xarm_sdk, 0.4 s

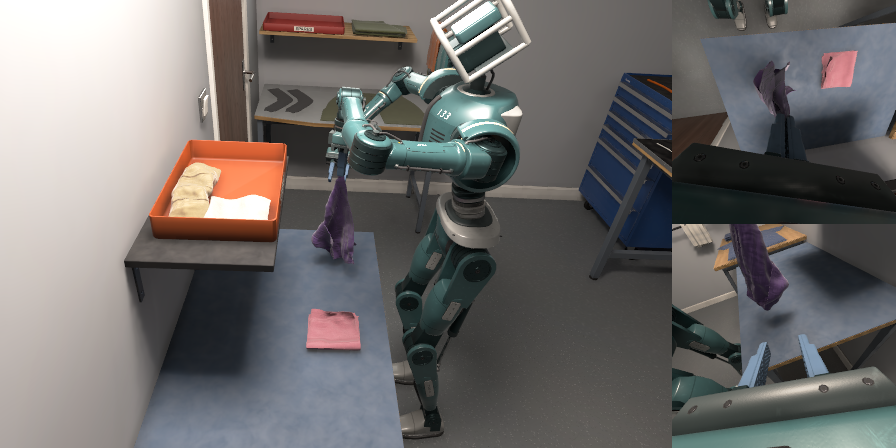R 382 -240 177, 16 87 -47, 98 -18 0, 40. L 387 51 363, 5 14 -99, 31 94 15, 2. Base. Camera 463 1308 1028, -5 -83 -56, -100 2 6
right.set_servo_cartesian([381.9, -239.5, 177.4, -180.0, -62.1, 79.3])
right.set_gripper_position(312)
left.set_servo_cartesian([386.6, 51.5, 362.8, 171.5, 0.3, 161.7])
left.set_gripper_position(13)
base.move(0.0, 0.0, 0.0)

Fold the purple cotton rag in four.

right.set_servo_cartesian([381.8, -239.5, 177.6, -180.0, -62.0, 79.3])
left.set_servo_cartesian([386.1, 50.5, 407.7, 171.9, -1.0, 170.1])
left.set_gripper_position(0)
base.move(0.0, 0.1, 0.0)
